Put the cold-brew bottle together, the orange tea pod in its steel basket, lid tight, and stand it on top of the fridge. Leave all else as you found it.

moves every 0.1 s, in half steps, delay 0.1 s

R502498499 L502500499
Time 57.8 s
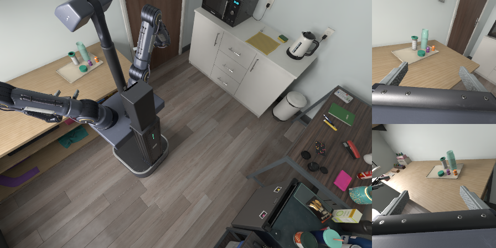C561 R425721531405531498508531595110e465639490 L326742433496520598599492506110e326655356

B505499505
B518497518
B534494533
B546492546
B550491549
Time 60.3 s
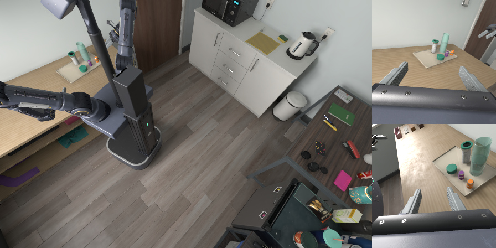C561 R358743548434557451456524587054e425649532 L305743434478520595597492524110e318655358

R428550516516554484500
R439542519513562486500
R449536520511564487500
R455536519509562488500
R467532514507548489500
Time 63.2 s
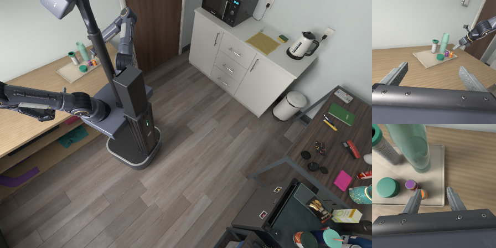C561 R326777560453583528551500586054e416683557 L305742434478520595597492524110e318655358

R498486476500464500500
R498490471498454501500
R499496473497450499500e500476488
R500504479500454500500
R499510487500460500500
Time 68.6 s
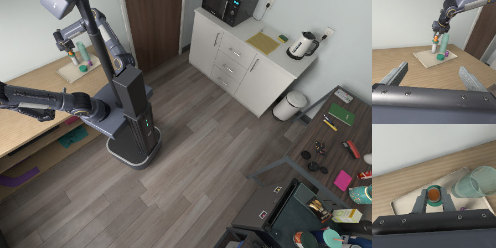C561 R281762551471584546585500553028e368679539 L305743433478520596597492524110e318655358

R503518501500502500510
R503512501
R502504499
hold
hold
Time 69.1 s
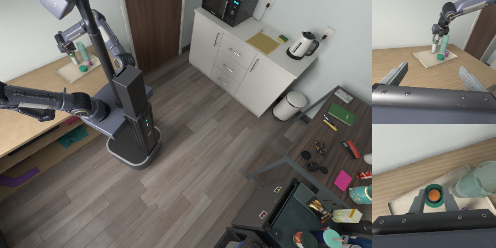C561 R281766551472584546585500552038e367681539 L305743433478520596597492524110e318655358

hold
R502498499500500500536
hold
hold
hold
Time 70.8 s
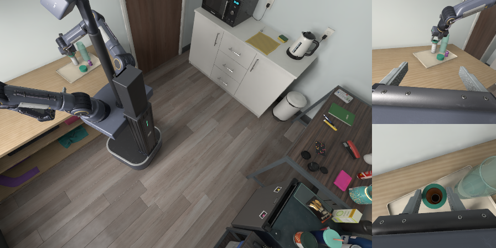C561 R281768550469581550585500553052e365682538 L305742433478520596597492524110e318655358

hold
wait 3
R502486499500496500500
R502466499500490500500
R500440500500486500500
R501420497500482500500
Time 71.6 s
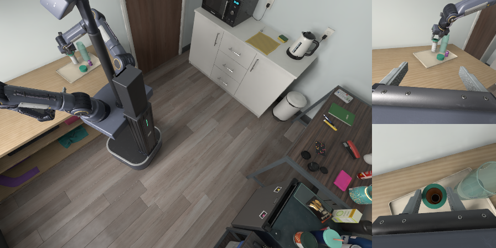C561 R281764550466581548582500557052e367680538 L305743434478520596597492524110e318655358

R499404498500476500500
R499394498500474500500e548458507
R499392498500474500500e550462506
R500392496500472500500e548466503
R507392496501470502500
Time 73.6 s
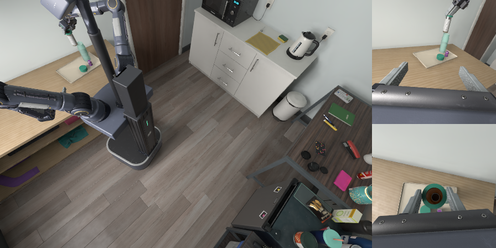C561 R295722557447581526545500589052e403660542 L305742434478520596597492524110e318655358

R516510548
R511516535499502498500
R505530518
R504546507
R503566501e492526518
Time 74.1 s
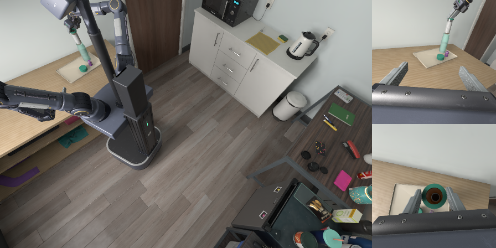C561 R298727567448581526546500589052e405663545 L305742434478520595597492524110e318655358

R503582498
R503588498
R502582496
R501566497
R501546497500498500532
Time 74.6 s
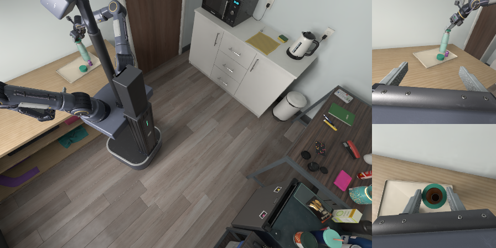C561 R298748567448581526546500589052e402670549 L305743434478520595597492524110e318655358

R502522499
hold
hold
hold
hold
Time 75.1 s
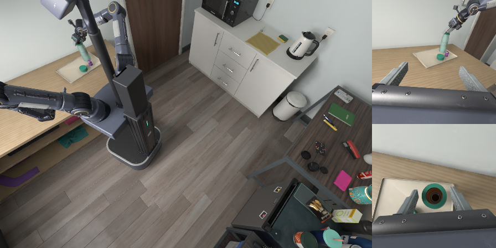C561 R298753567448581526545500589075e400673550 L305742434478520595597492524110e318655358

hold
hold
hold
hold
R502484496501494497500 L500504516500502500486
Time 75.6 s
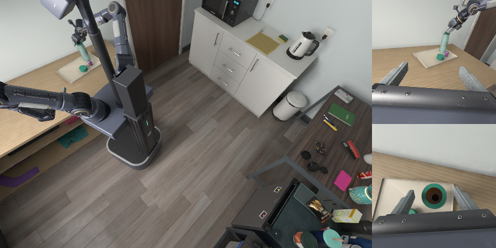C561 R298753567448581526545500589084e400673550 L305742434478520595597492524110e318655358

R503468494502484492500 L497512536498504501500
R502458480503472485500 L494520563498508501500
R503464461502464478500 L493526580498510504500
R503482432504456475500 L490532595498510504500
R502506407505450472500 L489534603496510505500
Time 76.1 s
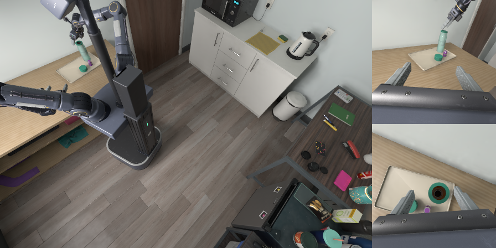C561 R298745561454587517525494597084e401672550 L303747448484521596598494518096e310660363

R503526397504448470500 L488536608495512503500
R504536399503446468500 L489536610495512503500
R506550418504448470500 L489536605498512504500
R507564436504448470500 L489534605498512504500
R508584458504448470500 L488536608498512504500
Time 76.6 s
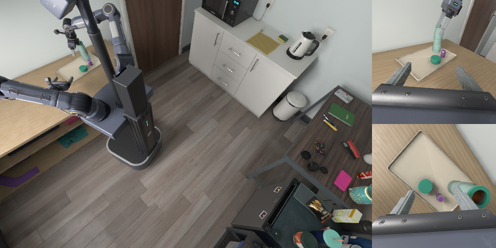C561 R299754538474596503476490597084e390676549 L300757476494524597600497507096e296672381

R508594477502450471500 L488536608495512503500
R508592491504454475500 L489534598495510503500
R509580495503460477500 L490532584498510504500
R506558499503472485500 L495532551499508503500
R504542500501480490500 L498532524498506501500
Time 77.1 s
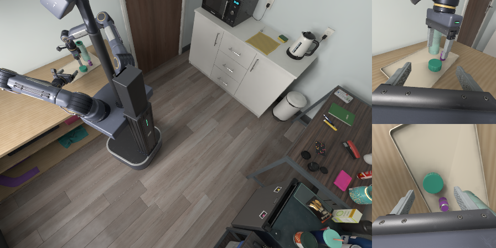C561 R301777534496600500439498579084e376690549 L297766501503527596600499497096e291684400

R502518499501490495500 L500520504498502501500
R503506498
hold
hold
hold
hold
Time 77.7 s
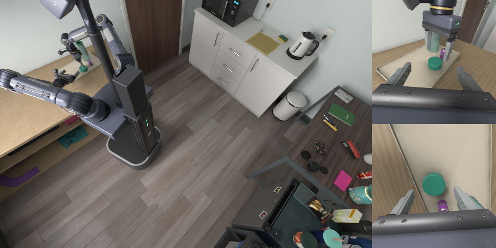C561 R301781534500600500434500575084e373695548 L297770503505527596600500495096e290688404

L501496497
L502496496
hold
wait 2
R502512499e498518504
R502528499
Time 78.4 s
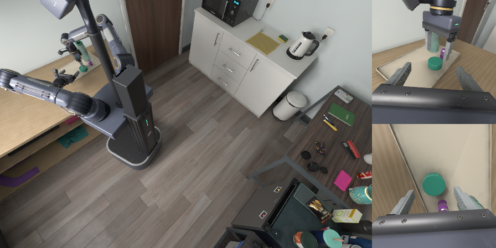C561 R301781534500600500434500575084e373695549 L297770502505527596600500495096e290688403

R502544499
R501546497500500500460
R501542497500498500460
R502532499501498502460
R502518499
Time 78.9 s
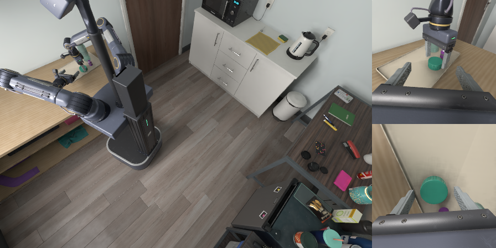C561 R301791534500600500433500575084e371701549 L297770502504528596600500495096e290688403

hold
hold
hold
R502498499500500500460
R502498499500500500460
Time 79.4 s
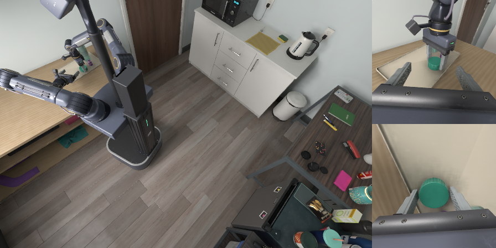C561 R301793534500600500433499574061e371702549 L297770502505527596600500495096e290688403

R502498499500500500490
R502498499500500500490
R502498499500500500490
R502496499
R501482497500492500500
R501464497500482500500
R502440499500468500500
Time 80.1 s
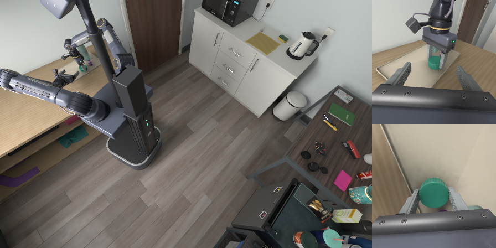C561 R301791534500600500431500572060e371702549 L297770502505527596600500495096e290688403

R502418499500458500500 L501498502
R502400499500450500500 L502500515
R502394499500444500500 L504502535
R501392502499440498500 L504506560
R501392506499438498500 L505508582
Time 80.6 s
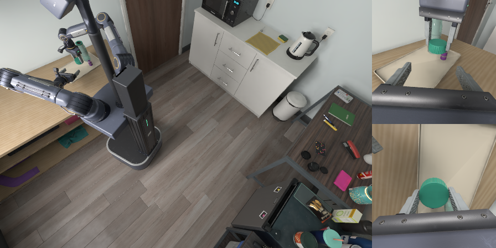C561 R301769534499600500407499537060e375691549 L297770507505527596600500495096e290689406

R501404518500440500500 L504510597
R501418530500440500500 L505512605
R500430544500438500500 L505512610
R498442557500438500500 L506512607
R498456570500438500500 L504510599
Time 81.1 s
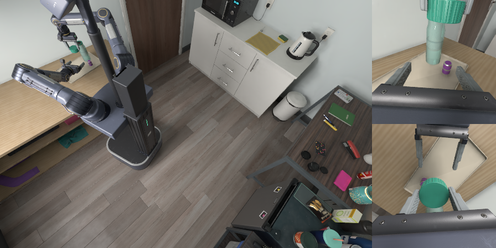C561 R301746541500600500401500483060e379684548 L298773534505527596600500495096e293697423

R499470579500440500500 L503508586
R497482584502444499500 L503504565500498500500
R499492579502452499500 L504502544
R497498559503464501500 L502500520
R499498539501476502500 L500500504
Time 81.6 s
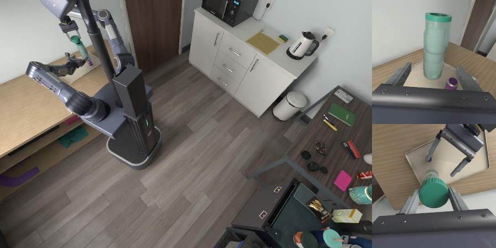C561 R300741562500600499420500440060e377686549 L299775552504528596600500496096e299706437

R499498519500488500500 L501498497
hold
hold
R502498496503500501500
hold
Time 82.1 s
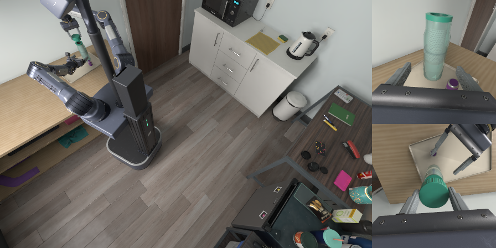C561 R300741566500600500425500433060e376688548 L299776552504528596600500496096e300706438

hold
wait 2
R500496496
hold
R500498496
hold
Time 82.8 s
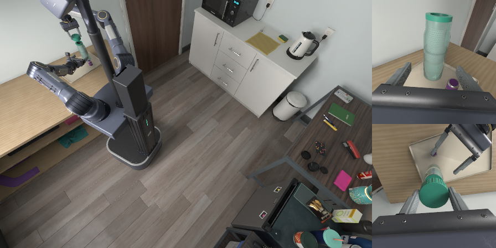C561 R299741566500600500425500433060e376688548 L299776552504528596600500496096e300706438

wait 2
R502508496 L502500512
R502520496 L504502528
R502528499 L505504545
R502526499 L503504554
R503524498 L506504559
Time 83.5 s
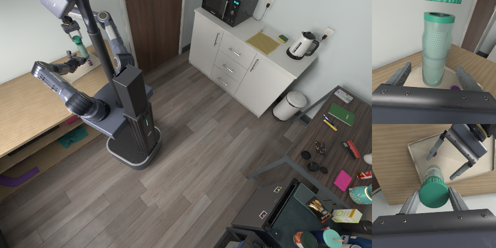C561 R300746566500600500425500433060e377689549 L299777559504528596600500496096e302709442

R502524496 L505504557501500502460
R501522497 L503502546500500500460
R501522497 L503502533500500500460
R501522497 L502498515500500500460
R502518496500500500500 L502498503500500500460
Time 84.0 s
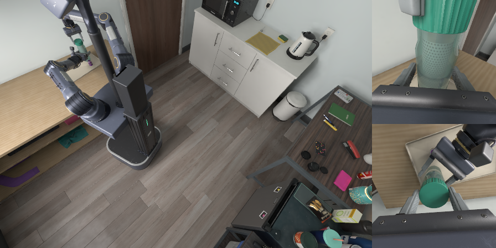C561 R300752566500600500425500433060e377692550 L300778572505528596600500495069e312716452

R502510496 L501498497500498500460
L501498497501498502490
R501502497 L501498497500500500490
L502498496500500500490
L502496496500500500490
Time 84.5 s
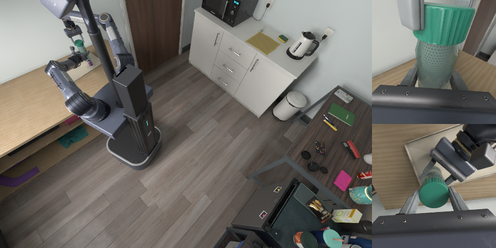C561 R300754566500600500425500433060e377693551 L300778572504528596600500496059e313717453

hold
hold
hold
hold
hold
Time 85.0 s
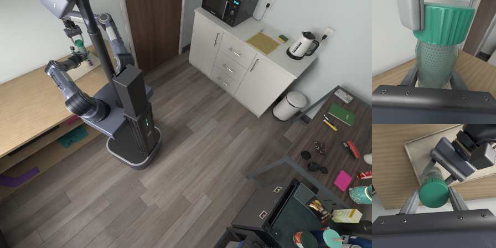C561 R300754566500600500425500433060e377693551 L300778572504528596600500496058e313717453

hold
hold
hold
hold
hold
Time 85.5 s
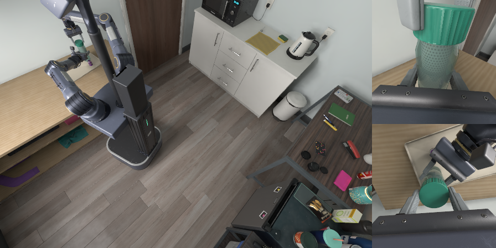C561 R300754566500600500425500433060e377693551 L300778572504528596600500496058e313717453

hold
hold
hold
hold
hold
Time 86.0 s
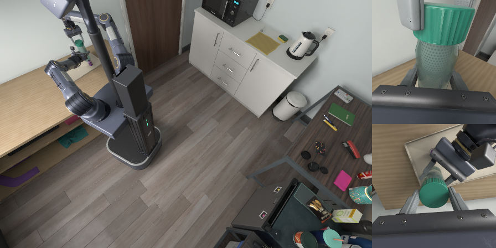C561 R300754566500600500425500433060e377693551 L300778572504528596600500496058e313717453

hold
hold
hold
hold
hold
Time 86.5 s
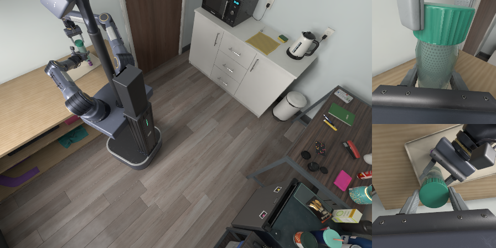C561 R300754566500600500425500433060e377693551 L300778572504528596600500496058e313717453

hold
hold
hold
hold
hold
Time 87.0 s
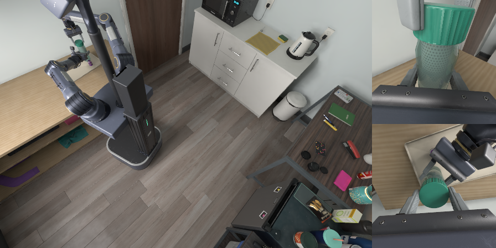C561 R300754566500600500425500433060e377693551 L300778572504528596600500496058e313717453

hold
hold
hold
hold
hold
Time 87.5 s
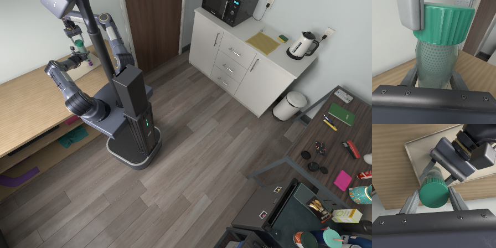C561 R300754566500600500425500433060e377693551 L300778572504528596600500496058e313717453

hold
hold
hold
hold
hold
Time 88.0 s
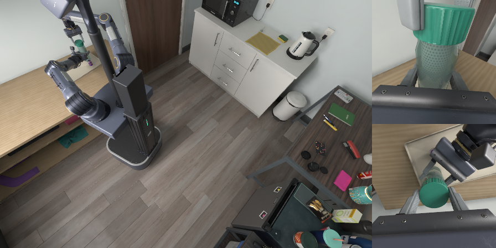C561 R300754566500600500425500433060e377693551 L300778572504528596600500496058e313717453

hold
hold
hold
hold
hold
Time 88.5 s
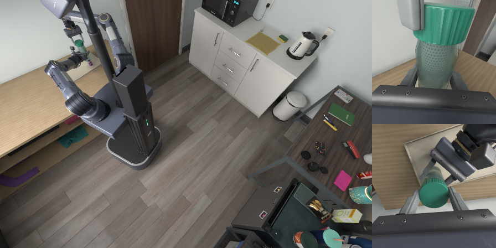C561 R300754566500600500425500433060e377693551 L300778572504528596600500496058e313717453

hold
hold
hold
hold
hold
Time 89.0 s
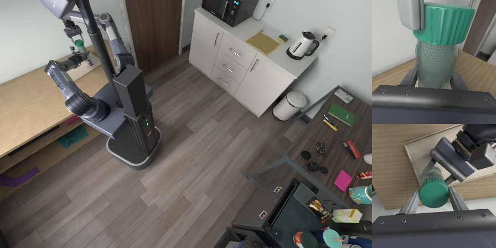C561 R300754566500600500425500433060e377693551 L300778572504528596600500496058e313717453

R501502497500520500500
R501502497500542500500
R501502497500566500500
R501502497500582500500
R501502497499600498500
